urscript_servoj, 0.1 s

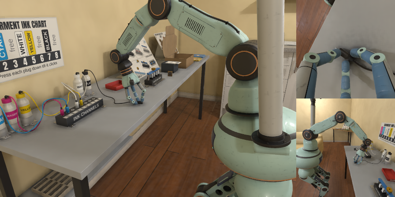R joints 13 47 79 -6 65 -17, 467 -152 19, -35 -5 -94, 93 11 -35, 23, tips 0 -19 146, 17 10 147, -17 10 147. Torso joints 247. Base. Camera -29 779 431, 40 -84 -36, -91 -42 -2
servoj([0.2327, 0.8172, 1.3780, -0.1072, 1.1292, -0.2945])
rq_move(214)
set_thumb([0.000, -0.019, 0.146])
set_index([0.017, 0.010, 0.147])
set_middle([-0.017, 0.010, 0.147])
set_torso([0.247])
set_base([0.000, 0.000, 0.0000])

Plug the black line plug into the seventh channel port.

servoj([0.2355, 0.8128, 1.3981, -0.1082, 1.1127, -0.2952])
set_thumb([0.000, -0.020, 0.146])
set_index([0.017, 0.009, 0.146])
set_middle([-0.016, 0.010, 0.146])
set_base([0.000, 0.000, 0.0001])
